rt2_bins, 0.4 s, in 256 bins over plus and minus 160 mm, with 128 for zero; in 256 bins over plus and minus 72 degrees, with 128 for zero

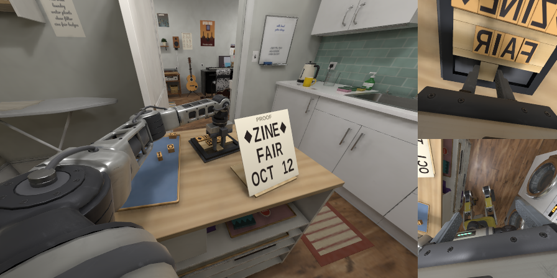R 300 -163 430, 0 0 -100, 0 -100 0, 110. L 525 419 34, 0 0 -100, 95 -30 0, 33. Base. Head 45 32. Camera 103 63 414, 60 60 -52, 71 -71 0

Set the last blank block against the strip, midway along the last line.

0 128 128 128 128 128 128 0 124 130 125 128 128 128 193 128 128 128 128 128
